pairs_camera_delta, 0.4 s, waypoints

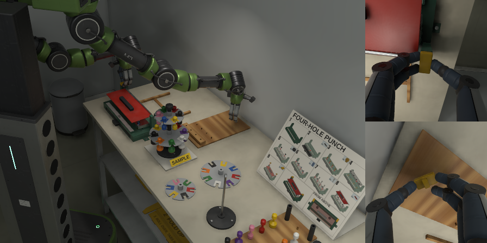R 248 -24 2078, -3 83 56, -33 52 -79, 26, tips 0 -24 145, 12 23 147, -12 15 145. L -289 -194 2177, -8 84 54, -55 -49 68, 13, tips 0 14 144, 12 -16 146, -12 -16 145. Base. Camera 2038, 2 -81 -58

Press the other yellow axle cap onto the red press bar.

R: position x=+0 y=+0 z=+0 grip=-15 thumb thumb_x=+0 thumb_y=+5 thumb_z=-1 index index_x=+0 index_y=-9 index_z=-3 middle middle_x=+0 middle_y=+0 middle_z=+0 | L: position x=-1 y=+8 z=+6 grip=-12 thumb thumb_x=+0 thumb_y=-25 thumb_z=-13 index index_x=+0 index_y=+23 index_z=-11 middle middle_x=+0 middle_y=+22 middle_z=-10 | base forward=+0 left=+0 turn_left=+0.0
